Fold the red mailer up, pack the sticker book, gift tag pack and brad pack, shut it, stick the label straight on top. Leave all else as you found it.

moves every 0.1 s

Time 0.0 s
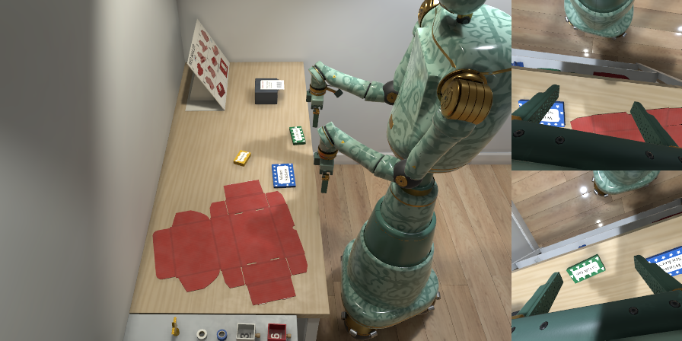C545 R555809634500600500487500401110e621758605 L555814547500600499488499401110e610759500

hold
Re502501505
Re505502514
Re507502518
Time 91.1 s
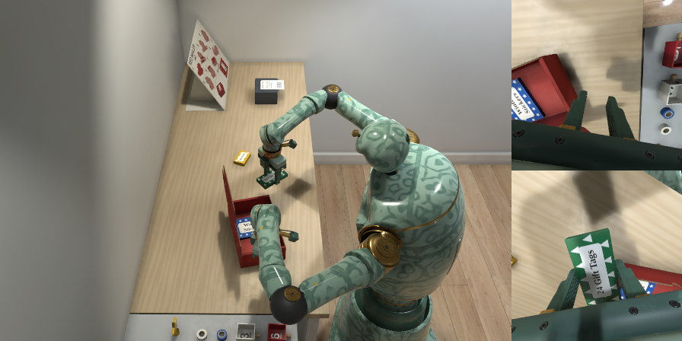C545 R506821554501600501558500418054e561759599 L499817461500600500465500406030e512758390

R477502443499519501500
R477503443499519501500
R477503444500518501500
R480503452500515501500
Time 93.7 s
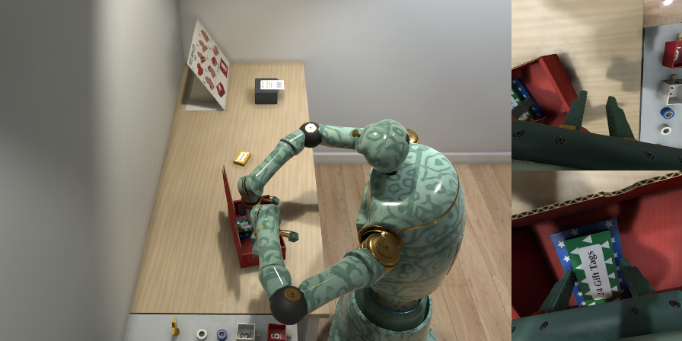C545 R488845517500600500521500402068e541772563 L500817461500600500465500406030e512758390

R503479500e501482503
R507458501
R513445503
R520446504
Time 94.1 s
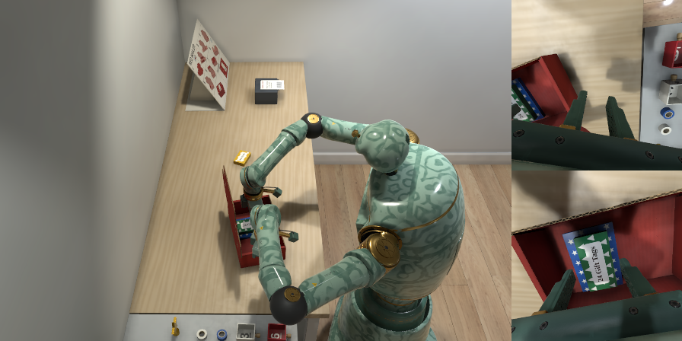C545 R491830518500600500521500402068e543762567 L500817461500600500465500406030e512758390

R535460507500501500500
R551476510
R560488513500502499500
R563493513
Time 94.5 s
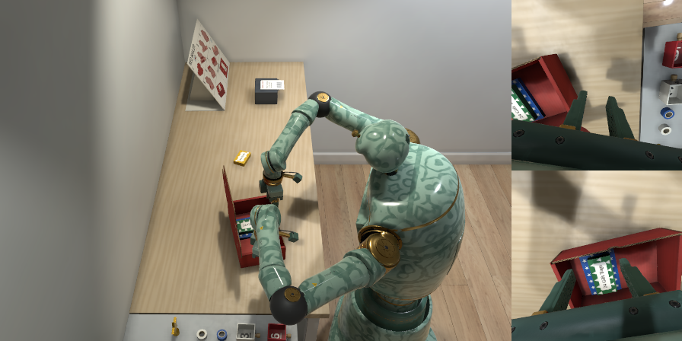C545 R510818522499600500520500402068e551749580 L500817461500600500465500406030e512758390

R563496512500502498500
R561497512500502498500
R552497511500502499500
R541498509
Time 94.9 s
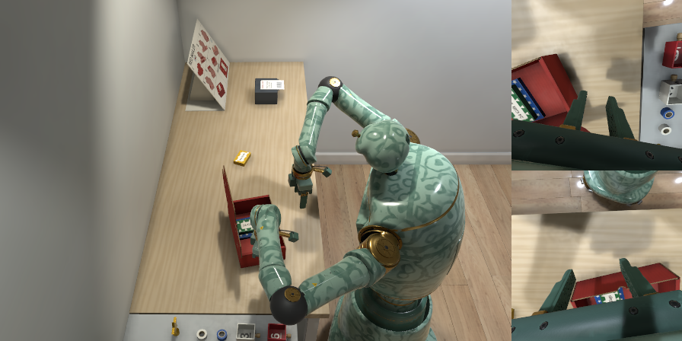C545 R534817527499600499517500401068e561743592 L500817461500600500465500406030e512758390

R524499505
hold
hold
hold
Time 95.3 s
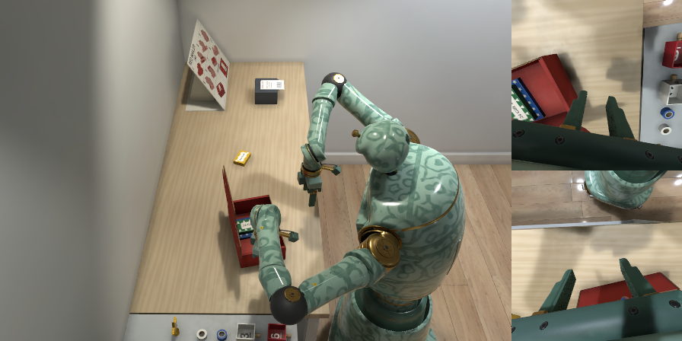C545 R540817528500600500517500401068e563741594 L499817461500600500465500406030e512758390

hold
B500495507
B501485521
B503473536
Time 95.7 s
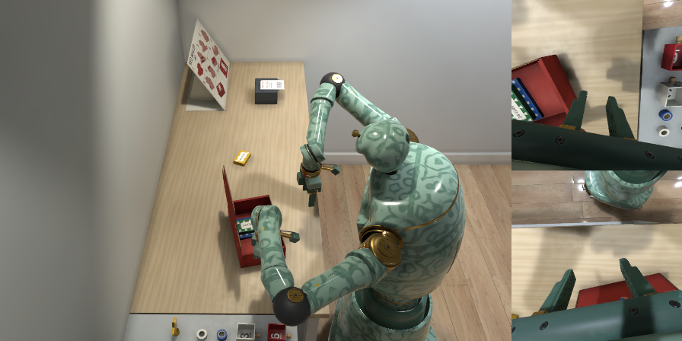C545 R539817528500600500519500402068e561741595 L501817460500600501467501405030e516758389

B504464549
B505456560
R501499500 B507451568
B508447573
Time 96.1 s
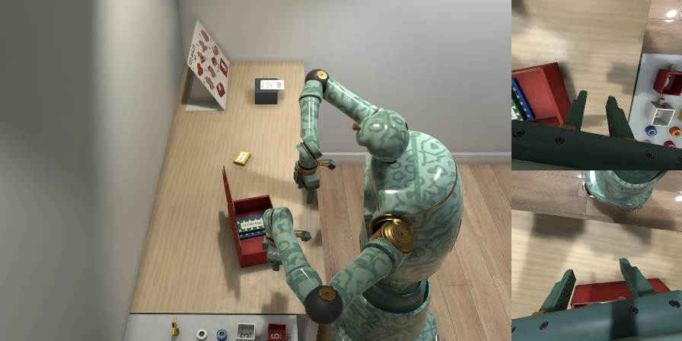C545 R536817532500600500536500407068e546741601 L510817457500600500484500401030e536758390

L500500501 B507446574
B507447572
B506451566
B505458557
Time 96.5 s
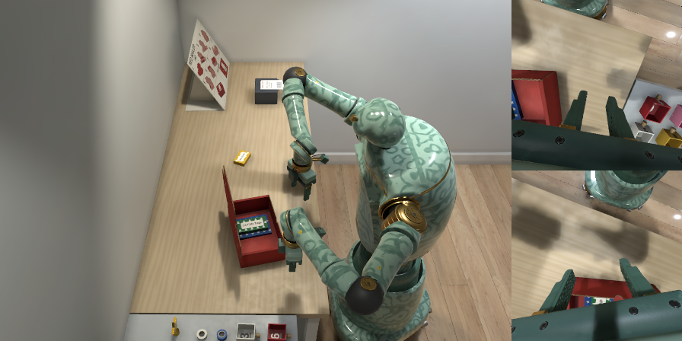C545 R532817535500600500554500416068e527741604 L521817457500600500505500400030e561758396

B504466546
B502476533
B501487518
hold
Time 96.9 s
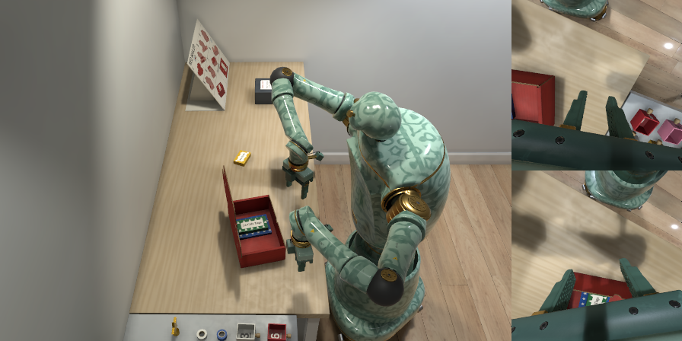C545 R529817536500600499563500422068e517741604 L527817457500600500515500401030e573758401

hold
hold
hold
R490502517500497500512
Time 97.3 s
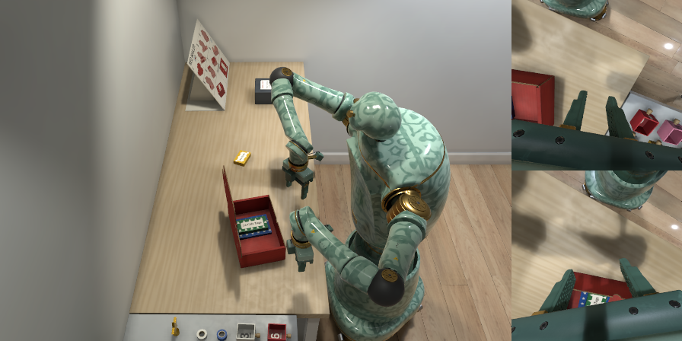C545 R529817536500600500563500422068e517741604 L527817457500600500515500401030e573758401

R479504533500494500500
R472506545500493500500
R470506549500492500500
R469507549500491500500
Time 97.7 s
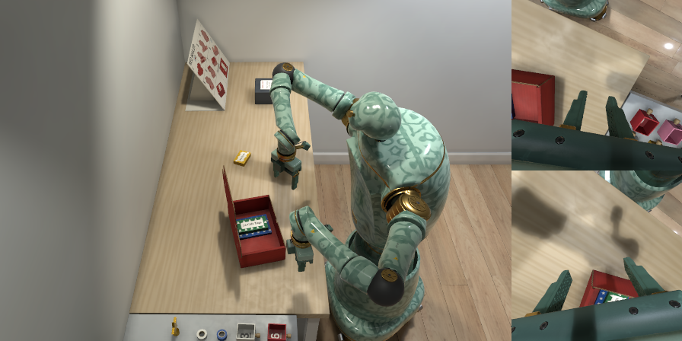C545 R518819552500600499570499429080e521748623 L527817457500600500515500401030e573758401

R469507549501491500500
R468506550501491501500
R468506551501491501500
R468507551501492501500
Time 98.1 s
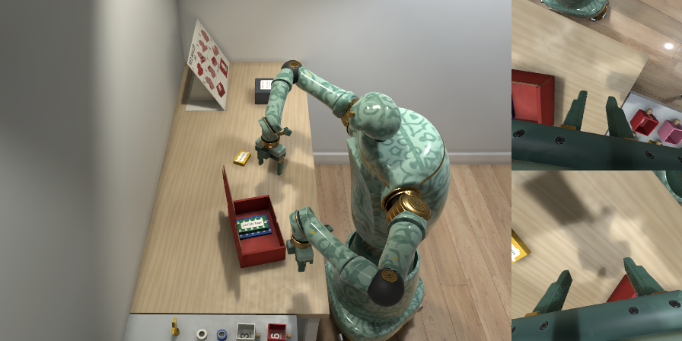C545 R504822573500600499579499439080e530757641 L527817457500600500515500401030e573758401

R468507550501492500500
R468506550501491500500
R468506550500491501500
R468506550500491501500
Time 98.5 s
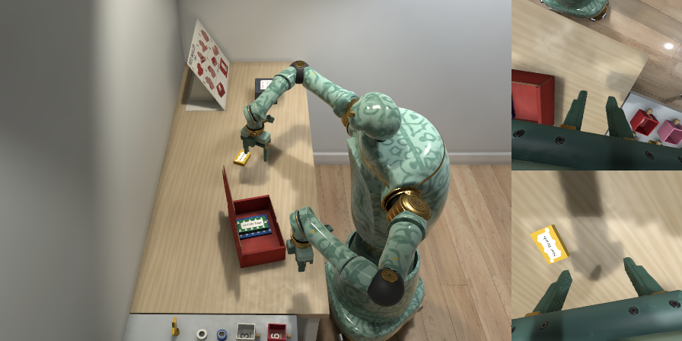C545 R491825594501600499586499450080e537763649 L527817457500600500515500401030e573758401

R468506549501492501500
R473505542501493501500
R479504532501495501500
R488501518501497501500
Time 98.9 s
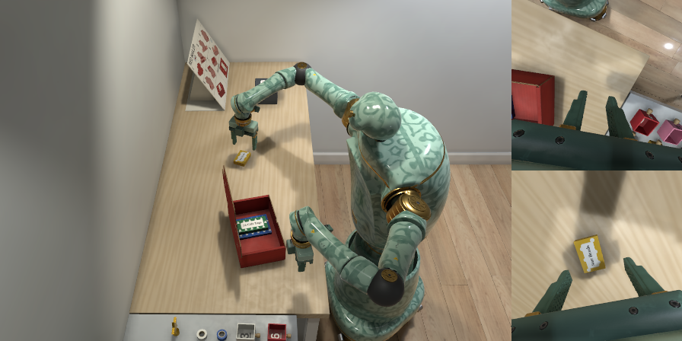C545 R479828612501600500591499459080e540767651 L527817457500600500515500401030e573758401

R496500506
hold
R500499500
R500500500
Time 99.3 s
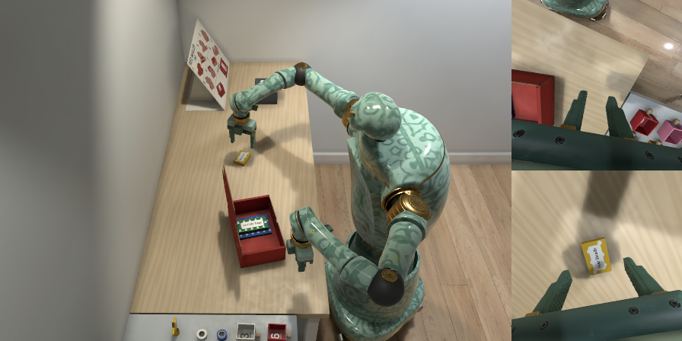C545 R478828614500600500592500460080e540767651 L527817457500600500515500401030e573758401

R499508499
R499517497
R499523497500499500500
R499526497
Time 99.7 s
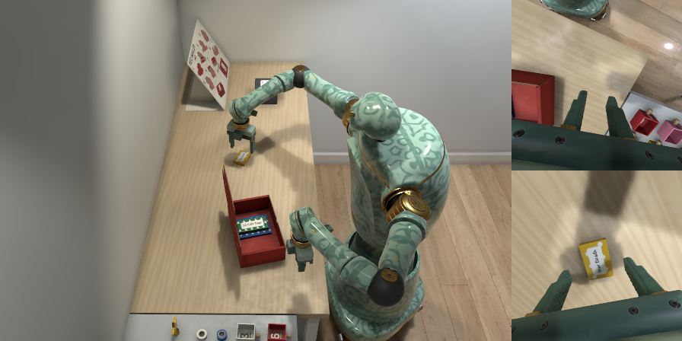C545 R478836613500600500592500460080e538769651 L527817457500600500515500401030e573758401

R499527498
R499526499e495506496
R500522500
R501516500
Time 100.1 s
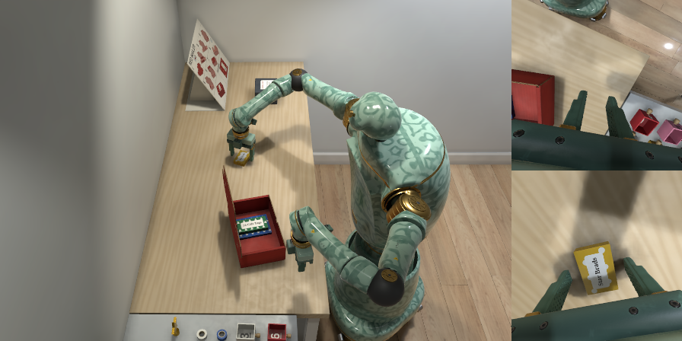C545 R477846612500600500592500461080e537772649 L527817457500600500515500401030e573758401

R501509500
hold
hold
R501499500500500500461
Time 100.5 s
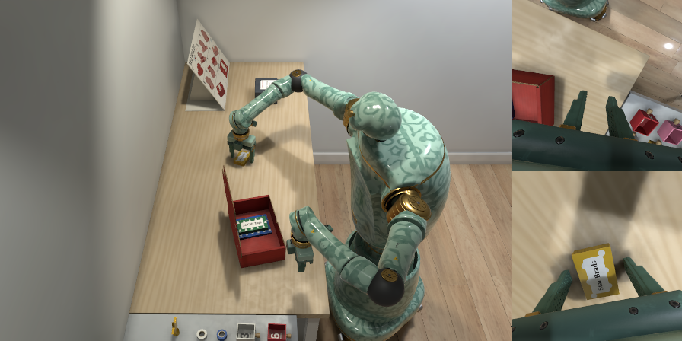C545 R477848612500600500592500461080e536773649 L527817457500600500515500401030e573758401

hold
hold
hold
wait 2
R500480499500500500504
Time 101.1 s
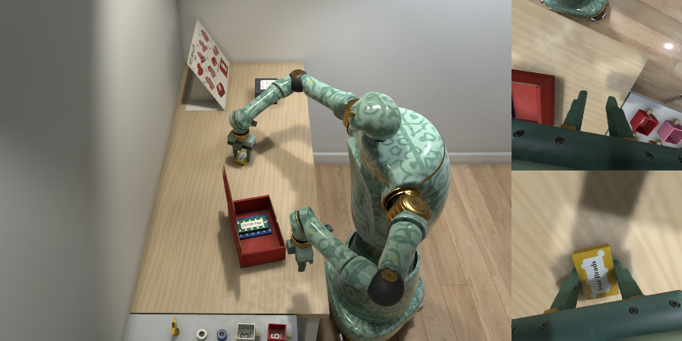C545 R477848612500600500592500460048e536773649 L527817457500600500515500401030e573758401

R501461496
R504456480500504500500
R507464462500509500500
R508475449500512500500
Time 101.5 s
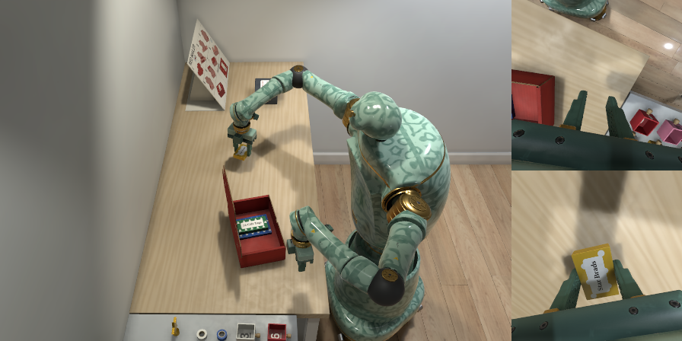C545 R479832604499600500589501455048e535767648 L527817457500600500515500401030e573758401

R510483444500513499500
R511487442500513499500e477483473
R510487442499513500500e477481469
R510487442499514500500
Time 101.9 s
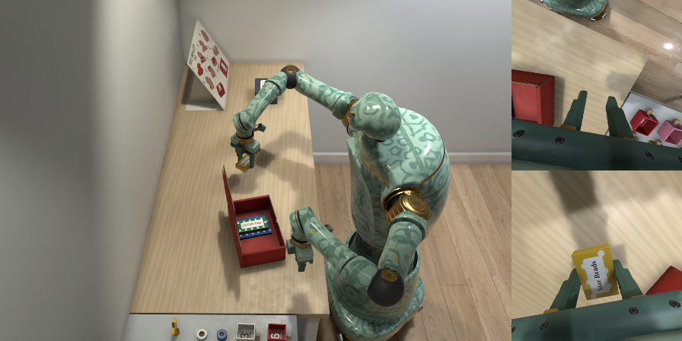C545 R483826580500600501579500438048e526760637 L527817457500600500515500401030e573758401

R510487441499514500500
R510488442499513500500
R510490442499513500500
R510494441500513500500
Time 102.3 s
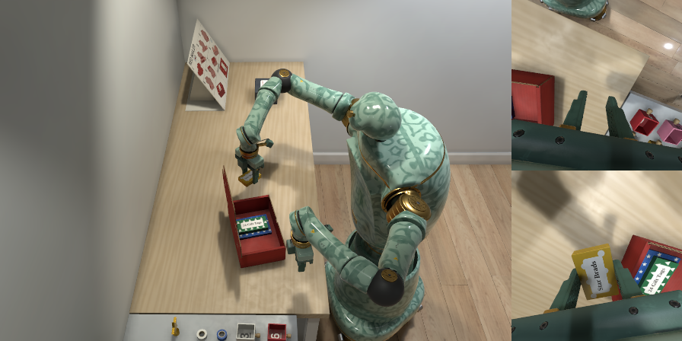C545 R487822555500600500565500424048e518754619 L527817457500600500515500401030e573758401

R510498441500513501500
R510501440499514501500
R510502441499513500500
R510502441499513500500
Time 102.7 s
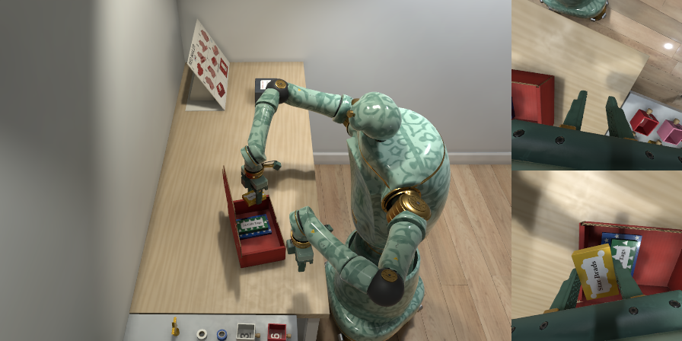C545 R491822530500600501548501412048e513750596 L527817457500600500515500401030e573758401

R510503441499513501500
R510503441499514501500
R510502443499513501500
R509502451499511500500
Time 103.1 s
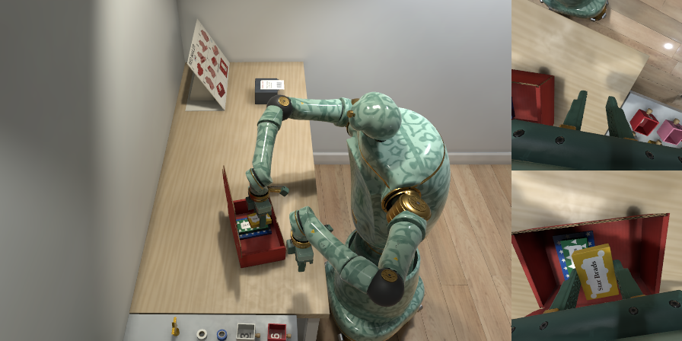C545 R496823504500600501530501405048e514751572 L527817457500600500515500401030e573758401

R506501462499508500500
R503500479499505501500
R501500493
hold
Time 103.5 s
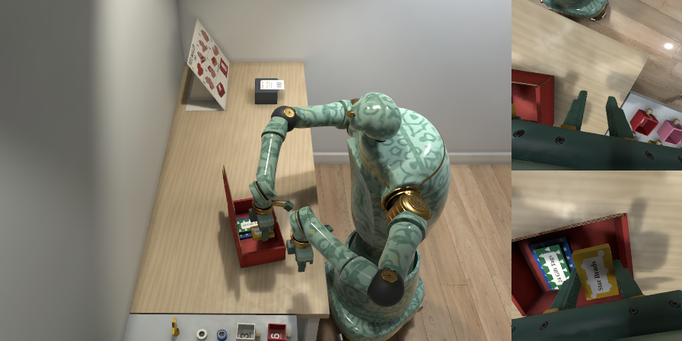C545 R498823494500600500522501402048e517753562 L527817457500600500515500401030e573758401

hold
hold
hold
R493508501
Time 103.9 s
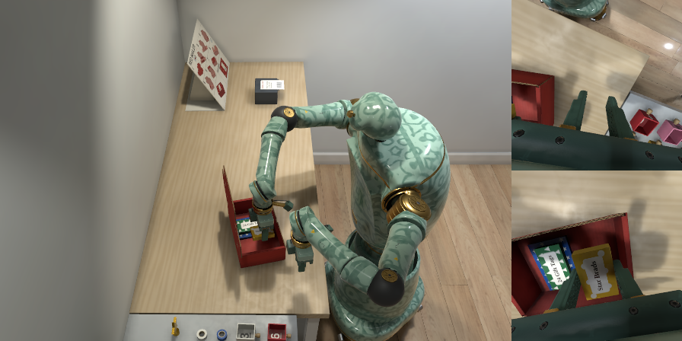C545 R497824494500600500522500402048e517753562 L527817457500600500515500401030e573758401

R486518501
R488527500
R493531500
R497533500e499518496
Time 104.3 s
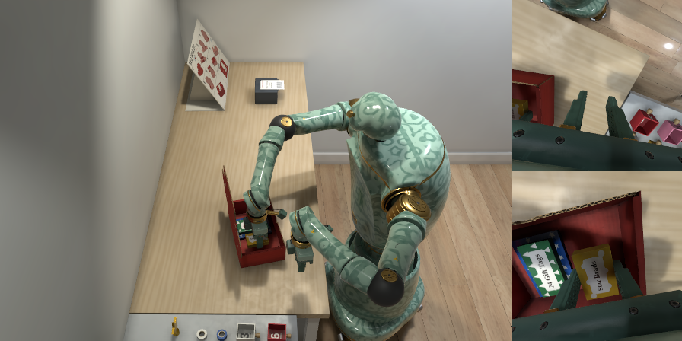C545 R493836494500600500522500402048e516761560 L527817457500600500515500401030e573758401

R499532500e500517496
R500528500e500516497
R500521500
R500513500500501500500
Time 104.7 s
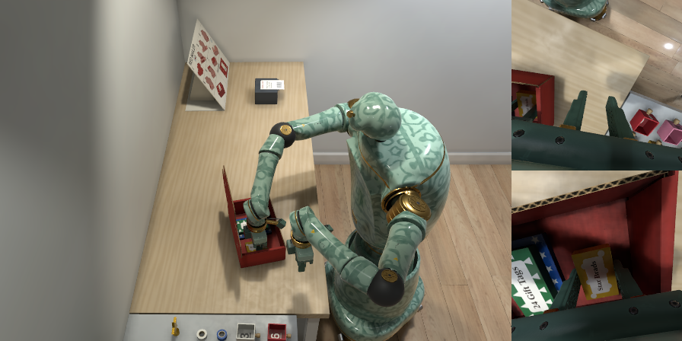C545 R493847494500600500522500402048e516768558 L527817457500600500515500401030e573758401

R500505500500501500514
hold
hold
R500500501
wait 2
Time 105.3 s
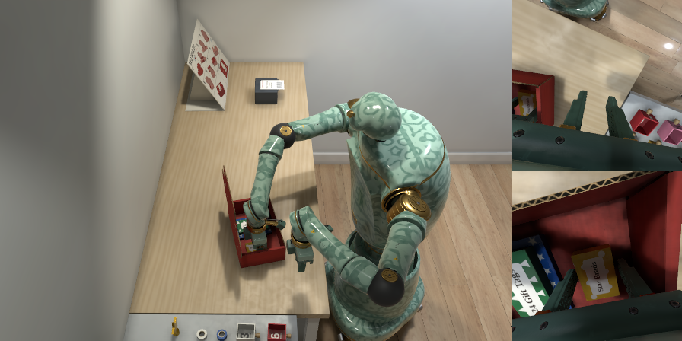C545 R493848494500600500521500402062e516769558 L527817457500600500515500401030e573758401

R503481501 L492487505502507504520
R505461501 L483474510505515507500
R507447502 L478465514507520509500
R510445506499500500460 L476463515507522510500
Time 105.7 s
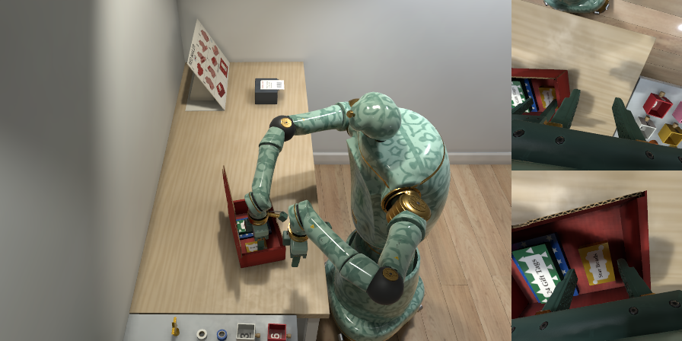C545 R494834494500600500521500402062e516760561 L521808460492599507496507400050e572756402

R512455520497500500460 L475462516507523511500
R512467535496500499460e496468548 L475461517508523511500
R506479547494500499478e495478558 L475461517508522510500
R497487553493500499500e496489565 L475461516507522510500
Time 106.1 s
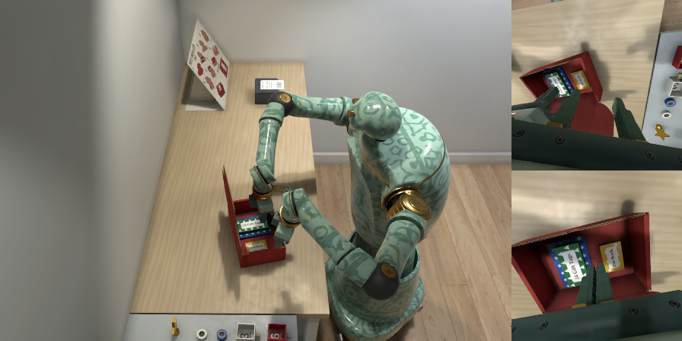C545 R498819507499600494521494402000e514747579 L510791467482596522462514409050e569754404

R485490553493500499500 L476462516507522511500
R475489550493500499500 L476462516508523511500
R471487547493500499500 L477461516508523511500
R470487547493500499500 L476461516508522511500
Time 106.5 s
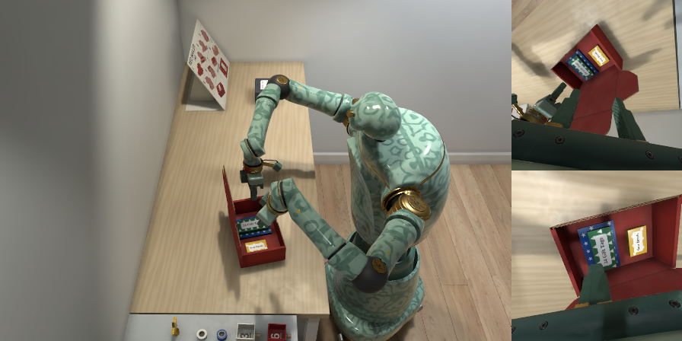C545 R488815528500598482521483404000e515748605 L499775473478589540432515429050e562753409

R470486547493500500500 L473466516508523511500
R470487547493501500500 L469474516508524512500
R470487546493501500500 L465489515508523511500
R471487545493500500500 L463502513508522511500
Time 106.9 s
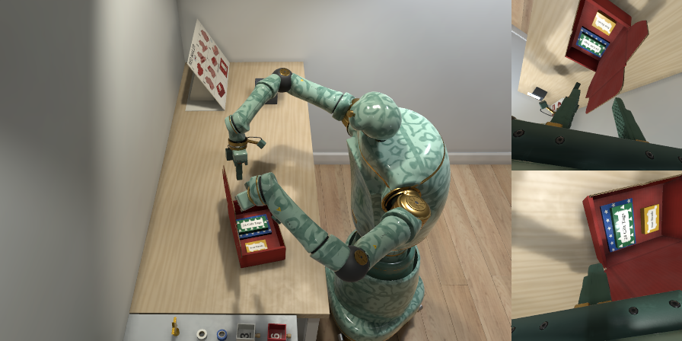C545 R475809548500596472520472406000e519753622 L486764480482580557410509458050e551755417

R474488539494500500500 L466509510506518509500
R480491530496500500500 L473510507505513507500
R490495517498500500500 L486506504503507504500
hold
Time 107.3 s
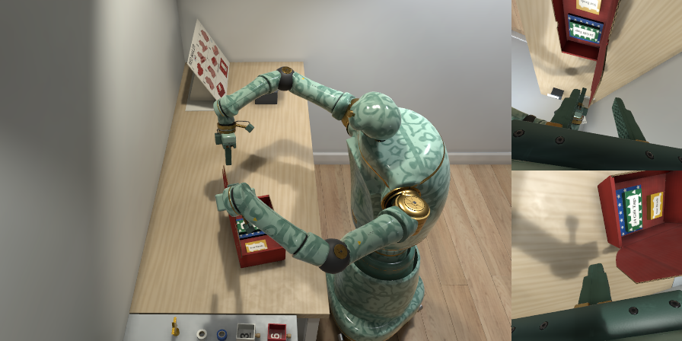C545 R466806561501594465520466408000e521756628 L475767483487574566402502478050e543759426

hold
hold
R500499500 L500500500
hold
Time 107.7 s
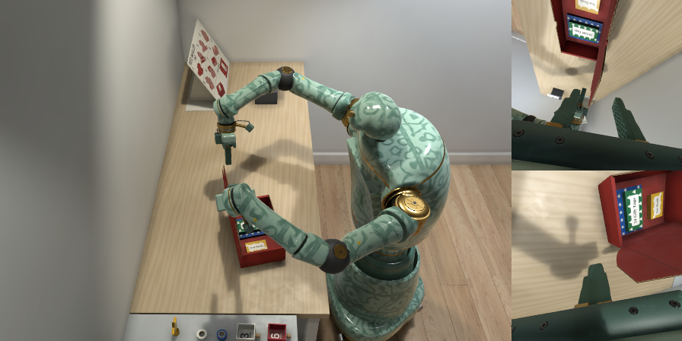C545 R466806561500594465520466408000e521756628 L475768483486574566402502478050e543760426

R494499497498500499500 L500507507
R482500492495499497500 L500520519
R471501486492499495500 L498529527
R466501481491498494500 L497529526
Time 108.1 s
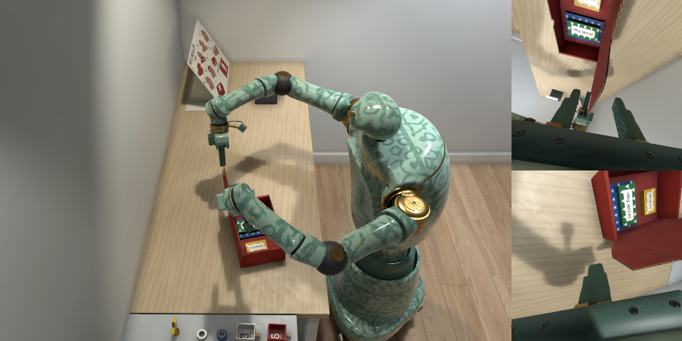C545 R459806558505591459520459411000e517759621 L474775490487574565402502478050e542764427

R476501474491498495500e482518458 L498520518500500501460
R494503465494499497500e490518471 L500508508500500501460
R506503465e495515484 L501500502500500500460
R511501470e498509493 L501498500500500500482
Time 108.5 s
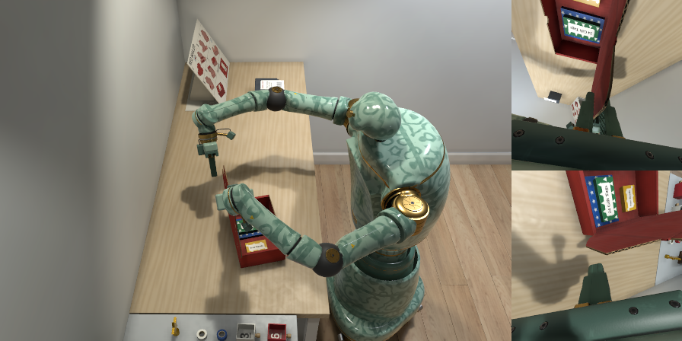C545 R455807545511587452519450415000e512765607 L473780494486574565402501478010e540767429

R509501480
hold
R502500498499500500500
hold
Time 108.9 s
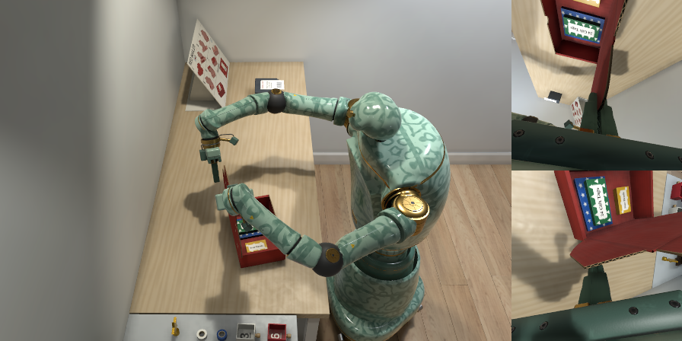C545 R457807540511587451519450415000e511766606 L473780494486574565402501478002e540767429

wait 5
L501498500
hold
hold
hold
R507499506
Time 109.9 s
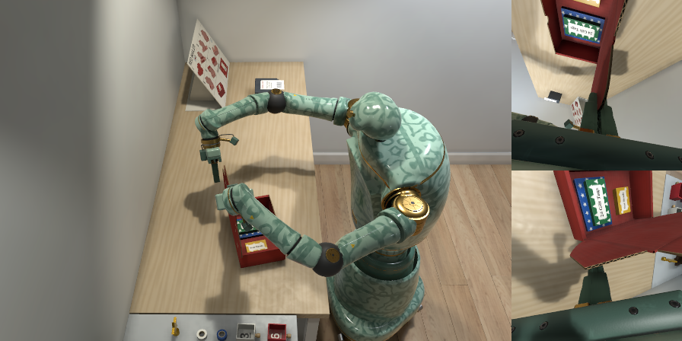C545 R457807540511587451519450415000e511767606 L473780494486574565402501478002e540767429

R514499511501501501500
R520499511503502504500
R523499507506503508500
R524499502509504512500
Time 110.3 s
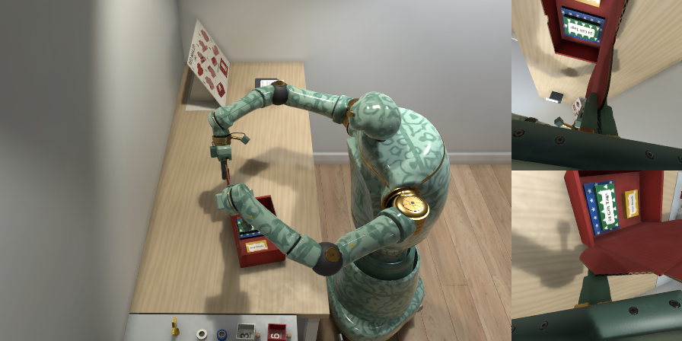C545 R465807544501590457519457412000e515765618 L474780494488574566402502480002e540767429

R525499497510505514500
R524499492510505515500
R522499488511504516500
R517499483511503516500
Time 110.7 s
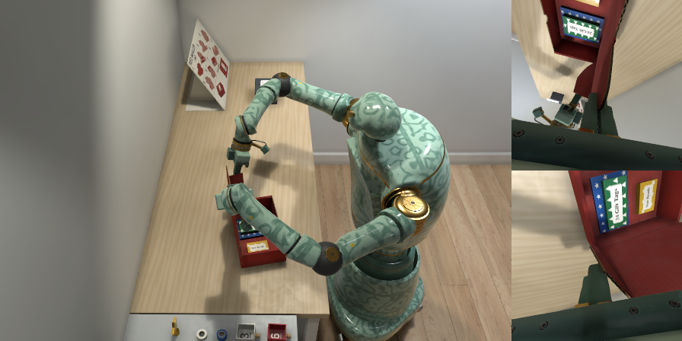C545 R474807541477593472521476405000e518759622 L474780494488575566402502480002e540767429

R514499479511503516500
R509500477510502516500
R504499476509501516500
R500499476507501515500 L500499501
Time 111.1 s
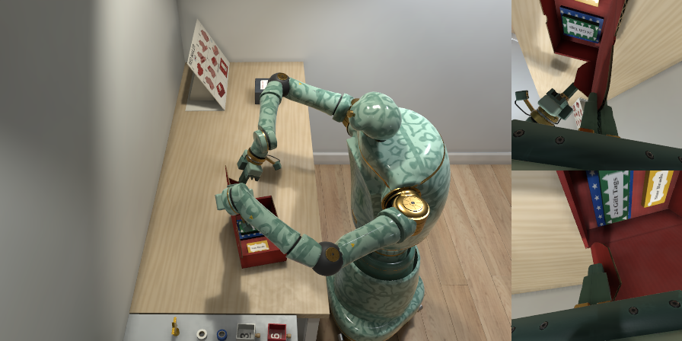C545 R477807531455588485521495402000e515752612 L473780494487575565402502479002e540767429

R496499476505500513500
R492499480503500509500
R489499485500500506500
R490499490
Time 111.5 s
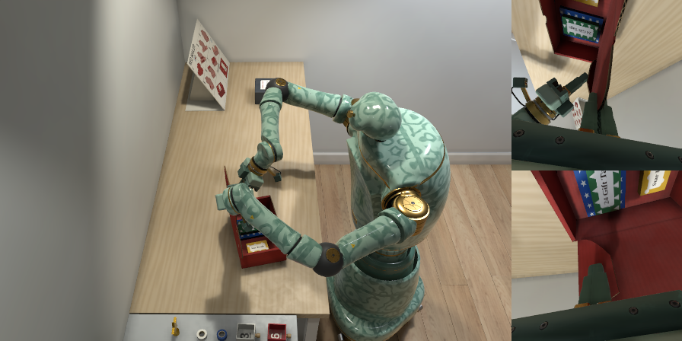C545 R473807524444582488521500402000e513751602 L473780494486575565402501478002e540767429

R493499494
R503499503500499499500
R513499513500499496500
R515499522499500492500
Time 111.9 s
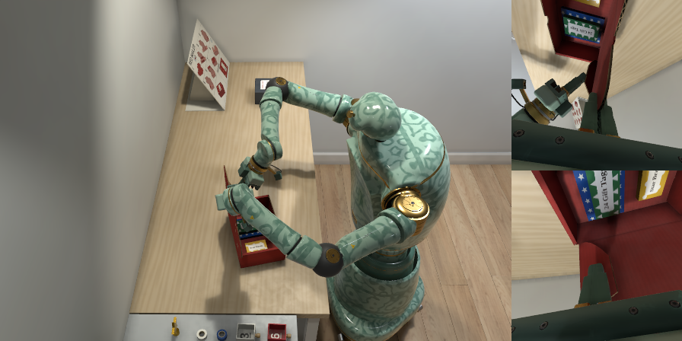C545 R475807526448584488522499402000e513751603 L473780494486574565403501478002e540767428

R511499526496500489500
R504500526494499486500
R498500525492499484500
R492500523491498483500
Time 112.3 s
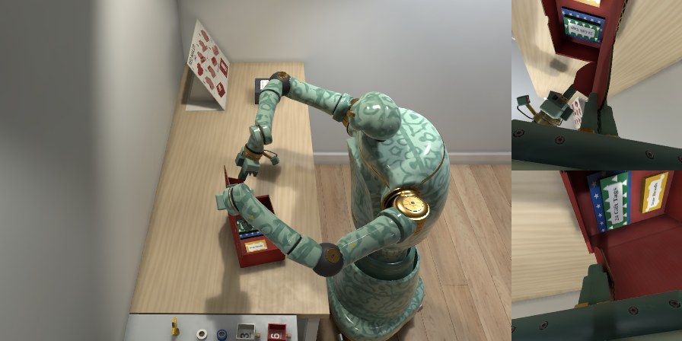C545 R476807537466592479521486403000e516754616 L473780494486574565402501478002e540767428

R490499520490498484500
R493499512493499490500
hold
hold
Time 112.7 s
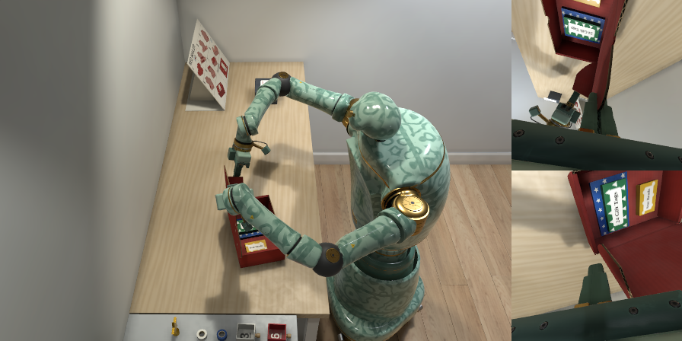C545 R473807541478593471520475405000e518758622 L473780494486574565402501478002e540767428

hold
hold
R500486509498488500500 L501499500500500500538
R500472517495476500540 L502496498
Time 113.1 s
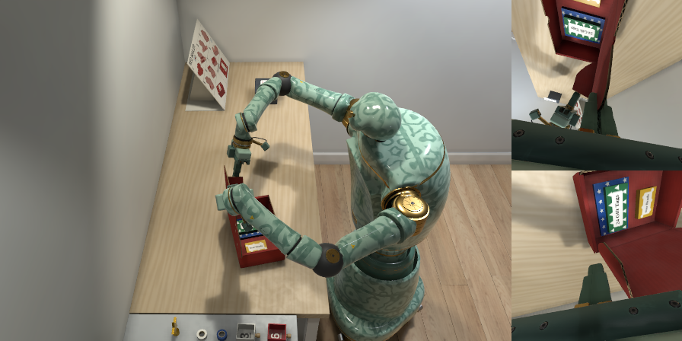C545 R473803543481593467531474409000e518758623 L473780494486574565402501478002e540767428

R498465518494470501540 L504483488
R497464511494468505540 L505472474500499499495
R495465500495467509511 L502474459499492494500e509477490
R494468493495468512500 L498484453499484487500e511479490
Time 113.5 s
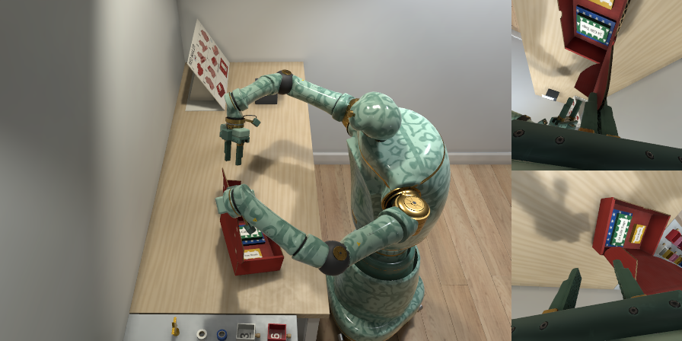C545 R471788547492588453572472436050e520759627 L474771481485576563405507470002e543761425

R494470489495468514500 L493500455498477482500
R494471488495469515500 L489514460498473479500
R494471486495469515500 L488521463498470478500
R494472483494469515500 L489523467498470478500
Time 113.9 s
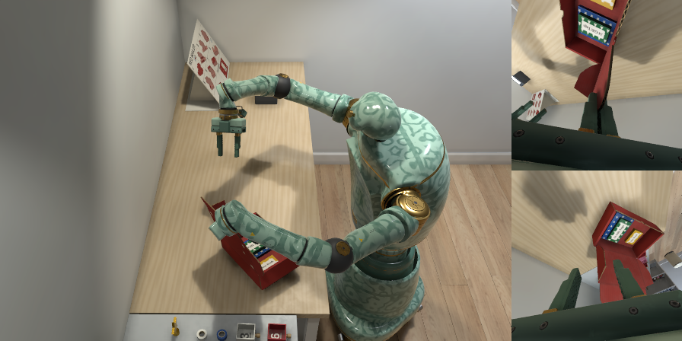C545 R468776541498583444597487478050e517759620 L470776464485581556430532436002e545757424

R496477474492469513500 L491528474498470478500e494508506
R496486464491471510500 L494536485498470477500e493516505
R498503456492477505500 L495543495499469477500
R501516453493484502500 L497544501500469478500
